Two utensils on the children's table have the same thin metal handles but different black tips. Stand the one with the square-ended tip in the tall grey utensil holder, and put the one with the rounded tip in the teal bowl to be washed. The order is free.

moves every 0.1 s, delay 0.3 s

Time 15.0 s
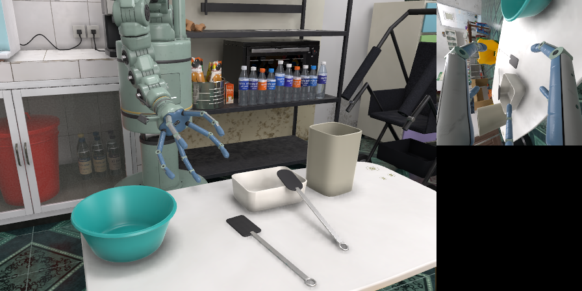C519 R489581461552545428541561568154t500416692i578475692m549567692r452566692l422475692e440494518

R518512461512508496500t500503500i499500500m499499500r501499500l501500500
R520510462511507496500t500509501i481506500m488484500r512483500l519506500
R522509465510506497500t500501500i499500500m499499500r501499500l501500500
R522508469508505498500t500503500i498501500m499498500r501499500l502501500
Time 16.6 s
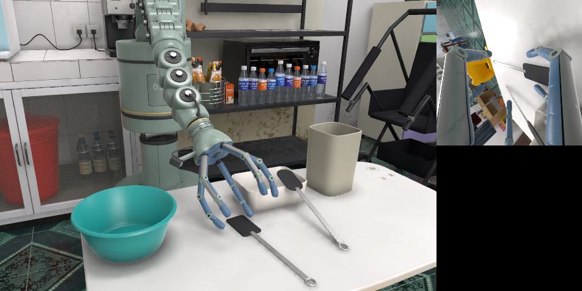C519 R515592420549562439562524575128t500430691i566478691m541557692r459557691l433478691e464509506

R504504500
R504506500
R503507500499500500500
R502508501
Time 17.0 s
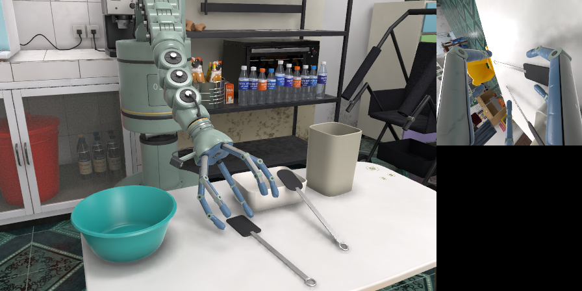C519 R516593420549562439562524574128t500430691i566478691m541557692r459557691l433478691e464510506

R501507501
hold
hold
Ri501500501m501502500
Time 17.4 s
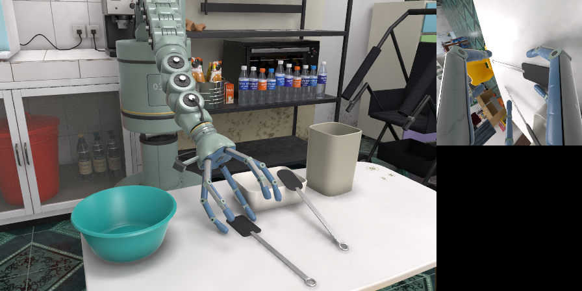C519 R517595420549561438562525574128t500430691i566478691m541557692r459557691l433478691e465513507

Ri502499501
Rt500503500i497501500m499498500r502497500l503501500
R500505500t500509500i492503500m495493500r505493500l509503500
R500507500t500512500i489504500m493490500r507490500l512504500
R500507500t500509500i488504500m493490500r507490500l512504500
R501506499t500505500i489504500m493490500r507490500l512504500
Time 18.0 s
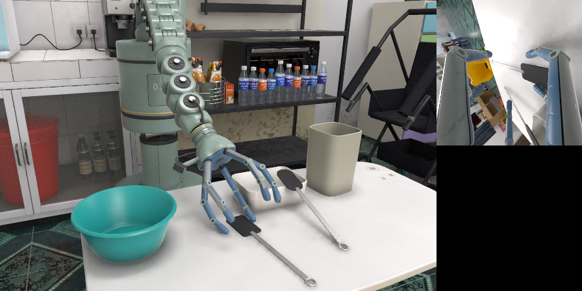C519 R517596420549562438562524574123t500432691i564479691m539554691r460555691l435479691e465514507

R501504499t500504500i489503500m493491500r507490500l512504500
R500503499t500505500i495502500m497496500r503496500l505502500
R500503499t500510500i495501500m497496500r503496500l504501500
R500505500t500504500i494502499m496495499r504495499l506502499
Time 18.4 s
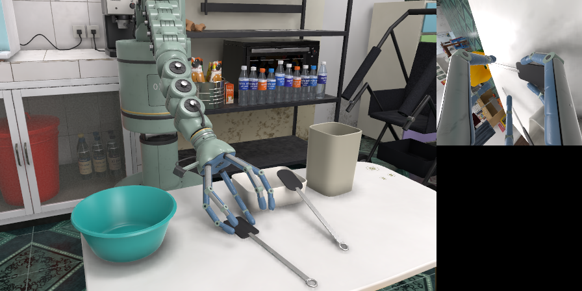C519 R517599421549562439562524574093t500443691i548485691m529540691r470542691l452484691e466517508

Rt500516497i473509494m484478494r516478494l526508494
R500506500t500531492i452516484m471460484r528462484l545515484
Rt500535489i442519477m465451477r528461480l545515480
Rt500487504i497501500m499498500r484522507l474491507
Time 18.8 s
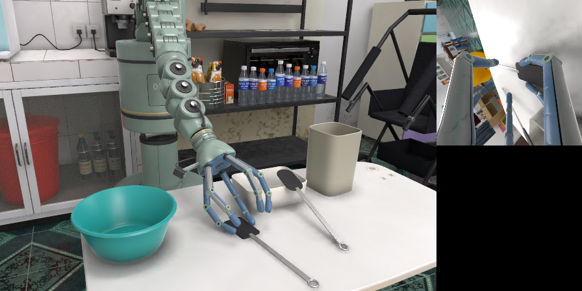C519 R517599420549561438562525574078t500452691i545485691m527538691r475534690l461487690e466518508

Ri496501500
Rm498497500
Ri495502500m498497501r494508502l490497502
Ri494502500
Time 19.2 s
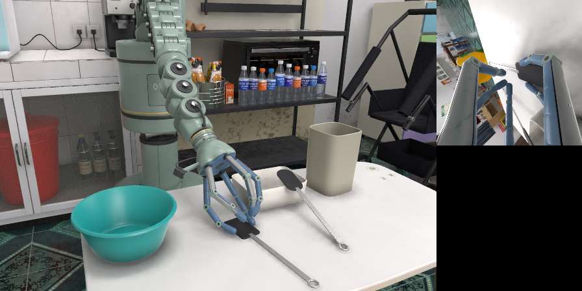C519 R517599420549562438562525574056t500468689i545485691m527538691r486520687l478493687e466518508

Rt500499500m497496500
Ri493502500m497496500
R499506501
R498506501i492503500m496495500
R496506501
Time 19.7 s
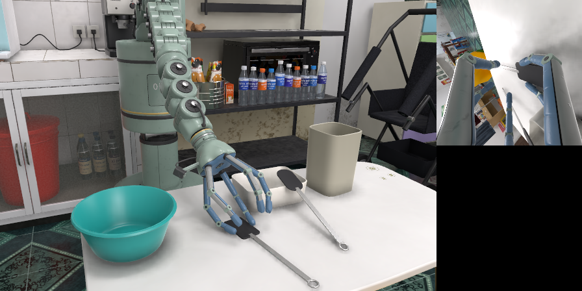C519 R517599420549562438562524574078t500456691i545485692m527538691r474536692l458486691e466518508

R492506501i491503499
R487506502i490503499m496494500
R485506505
R486506507i489503499m495493500e493493500
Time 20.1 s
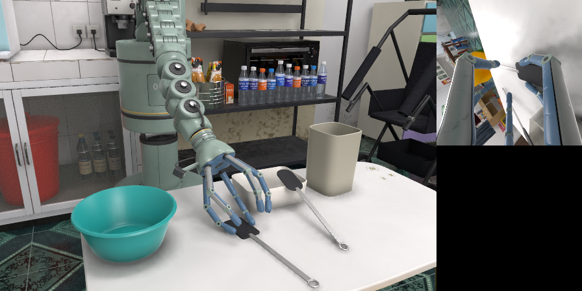C519 R517598420550561438562524574078t500456691i545485692m527538692r474536692l458486691e465518508

R486506511i489504498m495493499
R486506514i488504498
R484506517
R485505520501501502500i487504498m494492498
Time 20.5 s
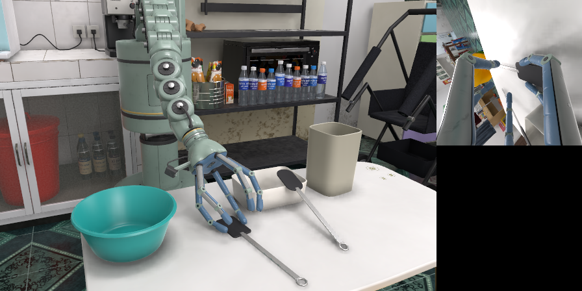C519 R512598422550561438562524574078t500456691i545485692m527537692r474536692l458486691e462515507

R485505523
R486505525501501501500i486505497
R485505526
R486505527501501501500i485505497m493491498
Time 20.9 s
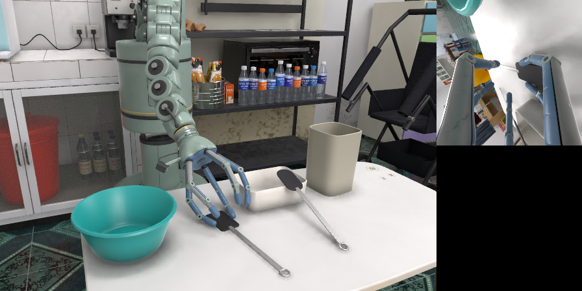C519 R505598430549561437563525573078t500456691i545485692m527537692r474536692l458486691e462508510

R487505527501501501500
R487505527501502501500i484505497
R487505527502502501500i483505497m493490498
R488504528502502501500
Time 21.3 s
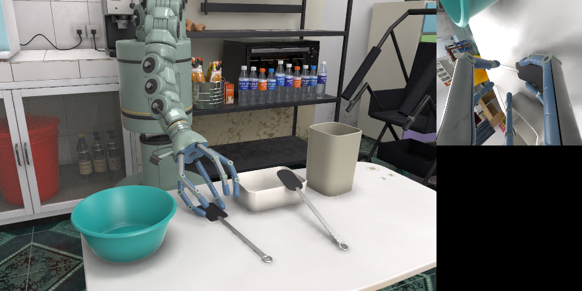C519 R499598440548560436565525572078t500456691i545485692m527537692r474536692l458486691e460505513

R488504528501502500500i482506497
R489505529501502500500m492489498
R488505528i481506496e481497511
R489505528502501501500i480506496e479497507
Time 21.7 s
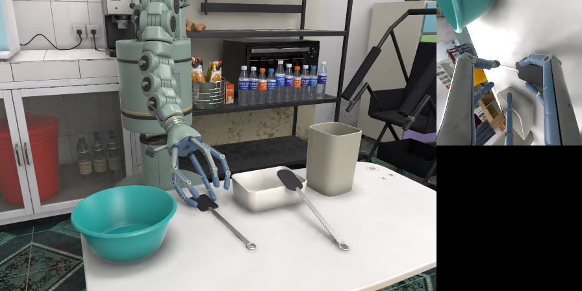C519 R494599451545561435567525570078t500456691i545485692m527537691r474536692l458486691e457501519

R489504525501502500500e478499505
R492504523501501500500i479507496m491488498e480501504
R492504520e481501502
R494503518i478507496e482502500
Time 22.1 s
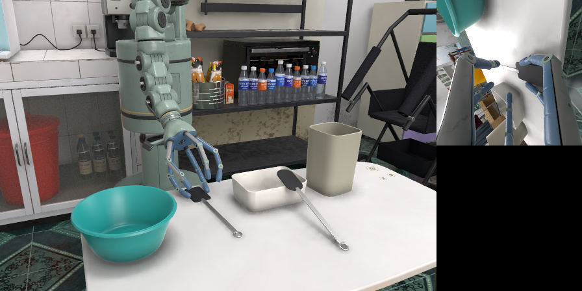C519 R489599462543561433569525567078t500456691i545485692m527537691r474536692l458486691e449500525

R493503515e484502500
R494503514i477507495m491487498e485502501
R496503511e489502500
R497502507i476508495m490487498e493502499
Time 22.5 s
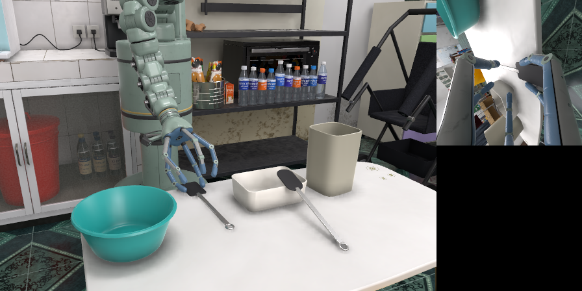C519 R486598469542561433570525566078t500456691i545485692m527537691r474536692l458486691e441500526

R499502504m490486498e497501498
Ri475508495
hold
Ri474509494m489486497
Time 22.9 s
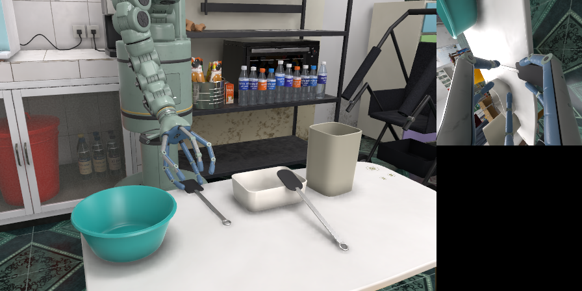C519 R484598473542561433570525567078t500456691i545485692m527537692r474536692l458486691e436500527

Rt500497500i477508495m491488497r498503500l497499500
R500501501t500491500i482506496m495493498r495507500l492497500
R500500501500501500500t500486500i489504497m500499499r492511500l487496500
R500498501t500490500i491503497m501501499
R501496501500501500500i494502498m502502500
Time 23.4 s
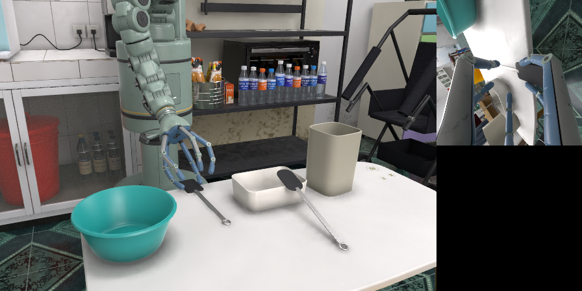C519 R484598473542562433570525567079t500455691i545485692m527537692r473537692l457486691e436500526

R501496500500501500500i499500499m502502500
R501496499500502500500i503499501m502502500
R500497500i510497502m503504500e501497497
R499497502500501500500i513496502m504505500e500499496
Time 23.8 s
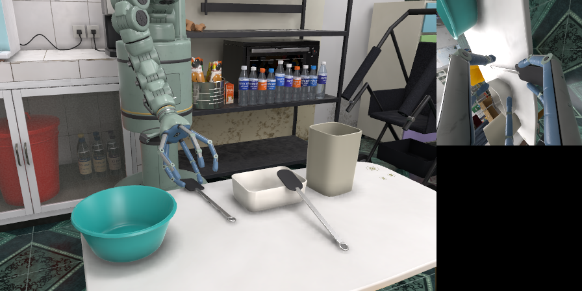C519 R484598474541562433571525566099t500442691i540487690m530541691r466547692l445482691e435499527

R494498508499502499500i511496501e491503502
R492499514498503499500
R490501520497503498500
R489502522496503498500
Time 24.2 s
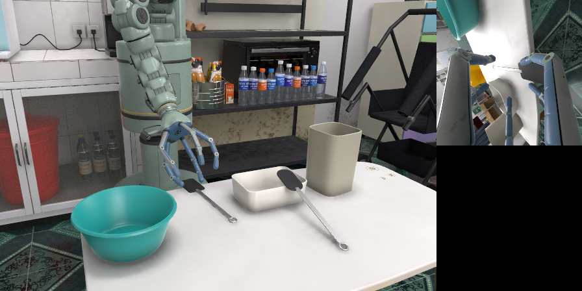C519 R484596474540562432572525565103t500442691i550484692m533545691r466547692l445482691e436498526

R489508520495502497500
R492515516494501497500
R494521511494500497500
R497521507494500497500
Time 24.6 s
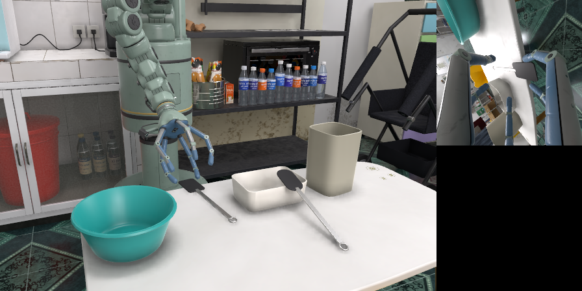C519 R479596481537558428576526560104t500441691i555482692m534547691r466547692l444482691e428503531

R499517504496500497500
R500510501
R500505500
hold
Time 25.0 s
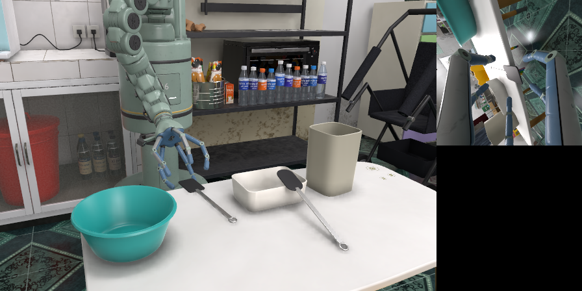C519 R477603486539550423577527558105t500441691i556482692m534547691r466547692l444482691e429516533

hold
hold
R502499498500499500500t500505500i496501500m497496500r503496500l505502500
R503499496500498500500
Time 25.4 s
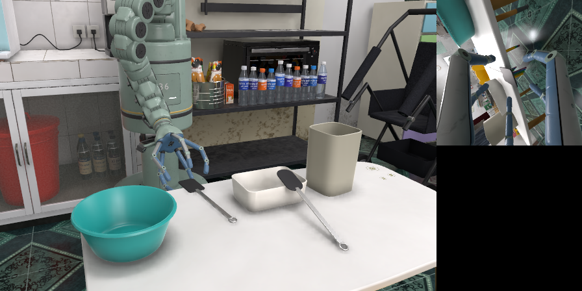C519 R477606486540549422578527557105t500441691i556482692m534547691r466547692l444482691e432520533

R503499494500497500500t500505500i495501500m497496500r503496500l505502500
R504500493500497500500t500505500i495502500m497496500r503496500l505502500
R503500494500498500500t500505500i495502500m497496500r503496500l505502500
Rt500505500i495502500m497496500r503496500l505502500
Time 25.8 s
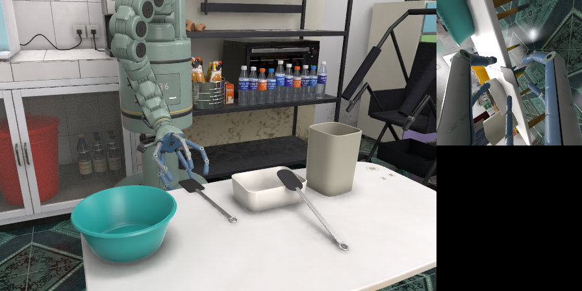C519 R478606485542549423576527558096t500446691i552483692m532544691r468544692l449483691e432519532

Rt500505500i495502500m497496500r503496500l505502500
Rt500505500i495502500m497496500r503496500l505502500
Rt500505500i495502500m497496500r503496500l505502500
Rt500505500i495502500m497496500r503496500l505502500
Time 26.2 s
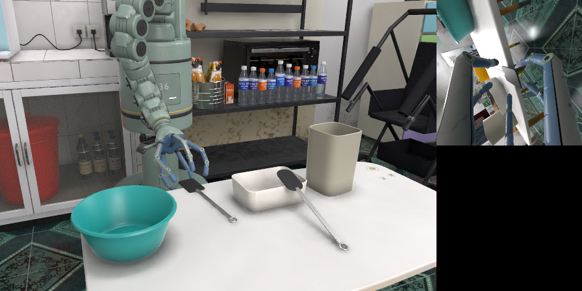C519 R479605483544548424575527560084t500452691i546485692m528539691r472539692l455485691e432518531

Rt500505500i495502500m497496500r503496500l505502500
Rt500505500i495502500m497496500r503495500l505502500
Rt500505500i494502500m497496500r503495500l505502500
Rt500505500i494502500m497496500r503495500l505502500
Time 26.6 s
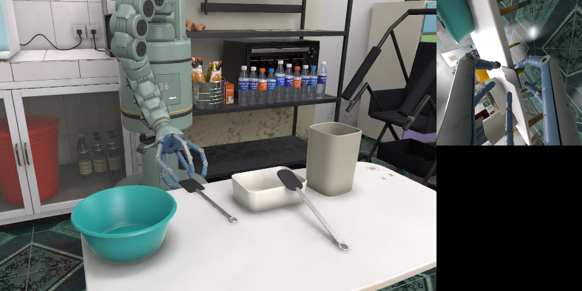C519 R479605483543548424575527560071t500459691i539487692m525534691r475534692l461487692e432518531

Rt500505500i494502500m497496500r503495500l505502500
Rt500505500i494502500m497496500r503495500l505502500
Rt500505500i494502500m497496500r503495500l505502500
Rt500505500i494502500m497496500r503495500l505502500
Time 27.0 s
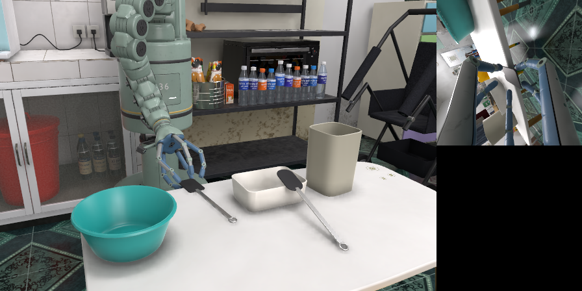C519 R479605483543548424575527560055t500467691i531490692m520528691r480527692l469490692e432518531

Rt500505500i494502500m497496500r503495500l505502500
Rt500505500i494502500m497496500r503495500l505502500
Rt500505500i494502500m497496500r503495500l505502500
Rt500505500i494502500m497496500r503495500l505502500
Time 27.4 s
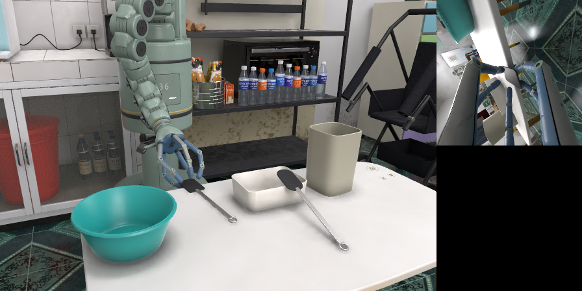C519 R479605483543548424575527560043t500473691i524492692m517523691r484522692l475492692e432518531

Rt500505500i494502499m497496500r503495500l505502500
Rt500505500i494502499m497496500r503495500l505502500
Rt500505500i494502500m497496500r503495500l505502500
Rt500505500i499500500m497496500r503495500l505502500
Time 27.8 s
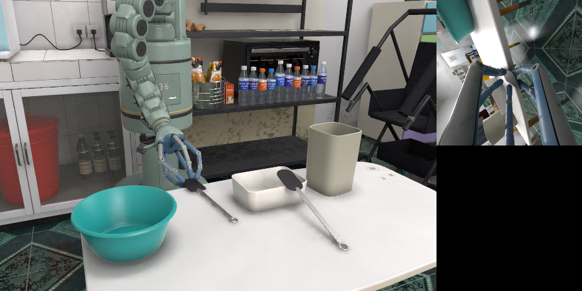C519 R479605483543548424575527560029t500480691i517494692m513518691r489516692l481494692e432518531

Rt500505500m497496500r503495500l505502500
Rt500500499i501500499m500499500r504495500l505502500
Rr504495499l505502500
Rt500499500r504494499l505502500
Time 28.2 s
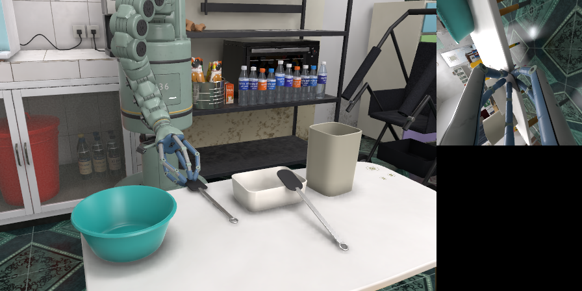C519 R479605483543548424575527560017t500485692i514495692m510514692r493510692l488496692e432518531

Rr504494499l506502499
Rt500506498i489503496m493490496r507490495l511503495
Rt500523489i466511483m478470483r521471480l532510481
Rt500537479i448517466m467455465r532456461l549516464
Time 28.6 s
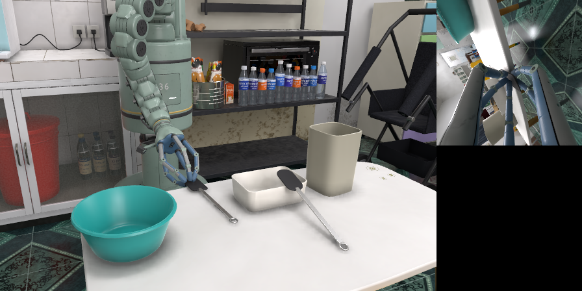C519 R479605483544548424575527560016t500485692i516495692m511515692r495507693l493498692e432518531

Rt500537477i444518459m464451458r536451454l548516461
Rt500535478l547515462
R500500500m465452459r535452456
R500497499501500501500
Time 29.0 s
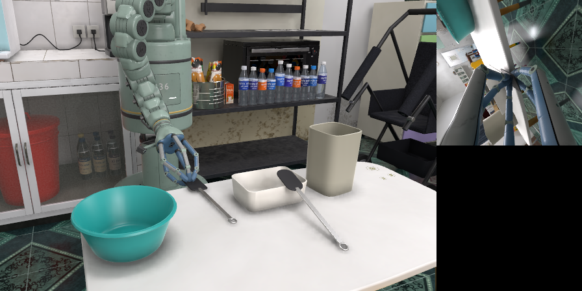C519 R479605483544548424575527560008t500493688i513496691m509513692r496506692l501500688e432519531

R500495499
hold
hold
R500500500500500500500
